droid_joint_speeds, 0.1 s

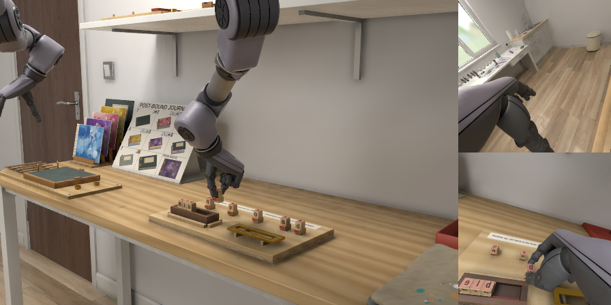R joints -38 12 98 144 46 -67, 183 -330 103, 29 8 -95, 25 -97 -1, 4, tips 14 32 125, 21 58 127, 5 44 69, -11 40 61, -27 39 55. L joints 28 -11 64 134 87 -82, 578 177 257, 16 -2 -99, -1 -100 2, 96, tips 15 12 123, 26 -105 124, 5 -106 125, -16 -106 122, -40 -102 103. Torso joints 766. Camera -960 -29 406, 95 -27 -17, -27 -96 0

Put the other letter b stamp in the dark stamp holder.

[0.23, -0.42, -0.16, -0.32, 0.01, -0.16, 1.00, 0.000, 0.000, 0.000, 0.000, 0.000, 0.000, 0.000, 0.000, 0.000, 0.000, 0.000, 0.000, 0.000, 0.000, 0.000, 0.00, 0.00, 0.00, 0.00, 0.00, 0.00, 0.00, 0.000, 0.000, 0.000, 0.000, 0.000, 0.000, 0.000, 0.000, 0.000, 0.000, 0.000, 0.000, 0.000, 0.000, 0.000, 0.000]
